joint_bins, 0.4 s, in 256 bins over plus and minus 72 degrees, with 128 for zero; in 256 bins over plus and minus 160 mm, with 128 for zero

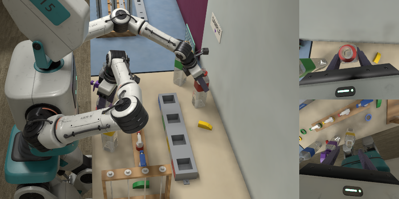R joints 117 18 -94 118 126 -74 124, 247 10 251, -21 12 -97, -50 -87 0, 76. L joints 98 24 -116 61 84 -54 54, 715 235 125, 47 9 -88, 19 -98 0, 55. Torso joints 295. Base. Camera 268 -1012 1241, 11 72 -68, 99 -13 2

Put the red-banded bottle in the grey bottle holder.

128 128 128 128 128 128 128 152 131 129 130 131 129 125 126 92 128 128 128 128
